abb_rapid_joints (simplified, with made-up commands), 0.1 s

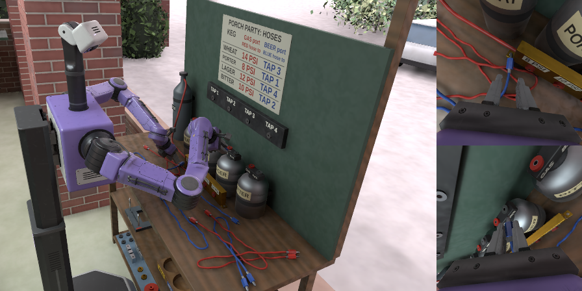R joints 66 46 117 112 20 84 80, 611 -125 257, 71 20 -67, -40 -67 -62, 18. L joints 90 42 65 116 20 89 82, 509 167 73, 50 19 -85, 35 -94 0, 31. Torso joints 759. Base. Camera -166 -1292 984, 48 75 -45, 86 -50 8
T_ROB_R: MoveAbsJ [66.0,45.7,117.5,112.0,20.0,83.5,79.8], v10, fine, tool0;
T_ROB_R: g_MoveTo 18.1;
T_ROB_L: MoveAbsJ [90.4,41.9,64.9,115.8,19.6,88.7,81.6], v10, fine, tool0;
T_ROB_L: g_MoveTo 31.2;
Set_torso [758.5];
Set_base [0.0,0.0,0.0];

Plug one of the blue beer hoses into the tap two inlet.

T_ROB_R: MoveAbsJ [65.0,36.1,121.1,107.0,21.9,72.9,81.7], v400, fine, tool0;
T_ROB_R: g_MoveTo 0.0;
T_ROB_L: MoveAbsJ [90.3,41.8,64.9,115.8,19.7,88.7,81.6], v10, fine, tool0;
